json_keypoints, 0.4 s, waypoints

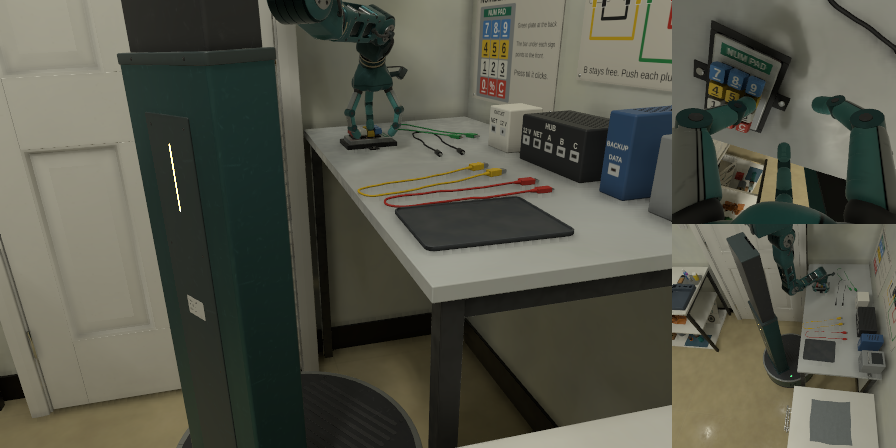R 405 109 50, 3 2 -100, -68 -74 -4, 75, tips 0 -46 151, 39 23 152, -40 23 152. Base. Camera -521 -652 269, 67 65 -36, 68 -73 -4
{"arm": {"points": [401.7, 106.3, 169.9, 437.2, 143.8, 51.7, 373.1, 74.1, 48.3], "thumb": [0.0, -45.7, 151.2], "index": [39.5, 22.8, 152.2], "middle": [-39.5, 22.8, 152.0]}, "base": [0.0, 0.0, 0.000]}

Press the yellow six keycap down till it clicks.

{"arm": {"points": [419.2, 99.1, 175.3, 451.5, 133.8, 55.2, 386.8, 63.8, 55.5], "thumb": [0.0, -45.5, 152.7], "index": [39.1, 22.2, 152.2], "middle": [-39.2, 23.0, 152.0]}, "base": [0.1, 0.1, 0.000]}
